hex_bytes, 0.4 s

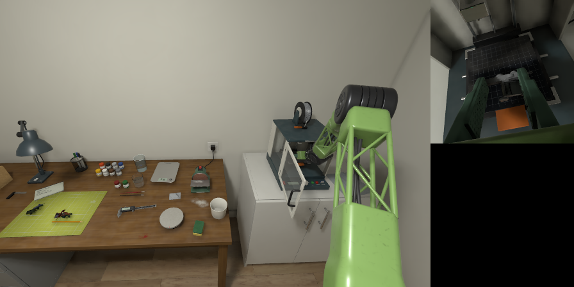R 551 709 986, -1 60 80, 100 0 1, 43. Base. Camera 906, 0 53 85, 100 0 0

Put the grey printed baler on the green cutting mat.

69F7E8383800800800AF1800800800
